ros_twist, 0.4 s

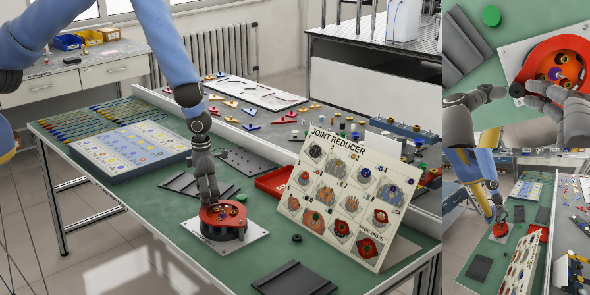R 176 -865 75, 0 0 -100, -81 -59 0, 30, tips 0 -27 158, 15 25 160, -15 25 160. Base. Camera -1157 -1422 905, 85 32 -41, 32 -94 -6

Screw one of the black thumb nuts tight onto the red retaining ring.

twist: {linear: {x: -0.002, y: 0.001, z: 0.001}, angular: {x: 0.00, y: 0.01, z: 1.74}}
gripper: {position: 0.018}
thumb: {thumb_x: 0.000, thumb_y: 0.013, thumb_z: 0.000}
index: {index_x: 0.000, index_y: -0.011, index_z: 0.000}
middle: {middle_x: 0.000, middle_y: -0.015, middle_z: 0.000}
cmd_vel: {linear: {x: 0.000, y: 0.000}, angular: {z: 0.000}}
